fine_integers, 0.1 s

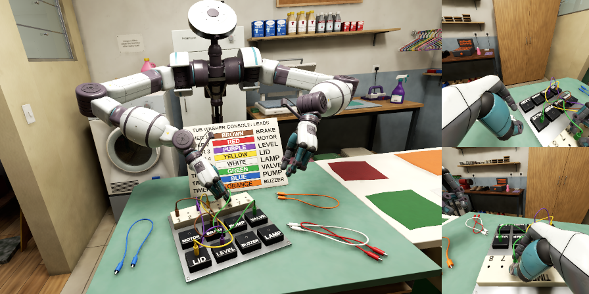R 690 -52 65, 0 52 -85, 100 -1 0, 1, tips 22 44 153, 24 75 155, 9 56 79. L 749 152 177, 1 -50 -87, -100 0 -1, 14, tips 22 -34 153, 23 -82 155, 9 -54 92. Base. Camera 1442 -127 536, -93 8 -35, 11 99 -7
69035,-5241,6466,-19229,-19008,-5375,145,2177,4372,15347,2416,7500,15521,885,5613,7884,74872,15212,17660,19279,-19319,5246,1399,2165,-3385,15327,2293,-8233,15491,889,-5417,9242,0,0,0

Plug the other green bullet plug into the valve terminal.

69029,-5341,7766,-19230,-19007,-5371,1340,2177,3372,15247,2316,8400,15421,885,5713,8284,74864,15217,17588,19279,-19317,5240,1414,2209,-3360,15324,2287,-8287,15486,886,-5424,9261,2,2,1
